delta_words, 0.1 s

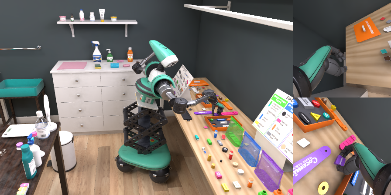R 601 926 1712, -1 100 0, 89 1 46, 31, tips 15 24 124, 24 71 125, 7 71 125, -10 40 63, -21 39 57. L 255 748 2535, 1 100 0, -87 1 -50, 22, tips 15 -29 125, 24 -65 126, 7 -66 125, -10 -40 66, -21 -39 59. Base. Camera 953, 1 42 91, 100 -2 0

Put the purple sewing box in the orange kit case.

R up 34 away 3 ccw 1 close 15t501514496i499492498m500491497r500500498l501501498 L right 0 open 1t500500500i500500500m500500500r500500500l501500499 B500500500
